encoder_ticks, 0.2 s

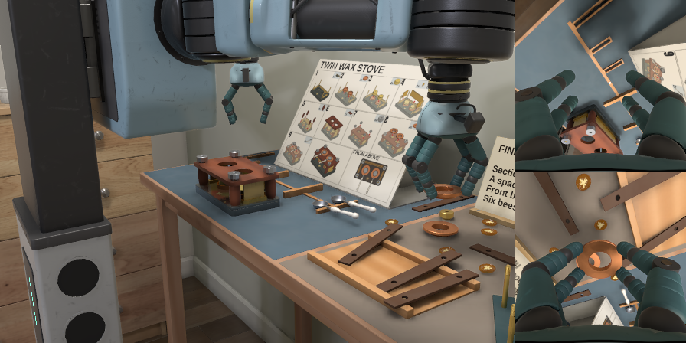R joints 91 71 -98 118 -94 84 70, 414 -285 924, 0 -1 -100, -92 38 -1, 38, tips 19 -27 130, 19 27 131, -19 28 131, -19 -29 131. L joints 91 78 -93 120 -91 88 9, 404 316 951, 0 0 -100, 84 -54 0, 59, tips 18 38 131, 19 -38 131, -19 -38 131, -19 38 131. Torso joints 696. Base. Camera -226 -830 1179, 47 84 -27, 87 -50 -3
3083,2853,930,3393,979,3002,2845,38,19,-27,130,19,27,131,-19,28,131,-19,-29,131,3079,2931,991,3408,1011,3049,2153,59,18,38,131,19,-38,131,-19,-38,131,-19,38,131,696,0,0,2048

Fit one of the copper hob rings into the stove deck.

3076,2771,941,3474,976,3008,2861,23,19,-19,128,19,12,127,-19,12,127,-19,-13,127,3079,2931,991,3408,1011,3049,2152,59,19,38,131,19,-38,131,-19,-38,131,-19,38,131,696,0,0,2048
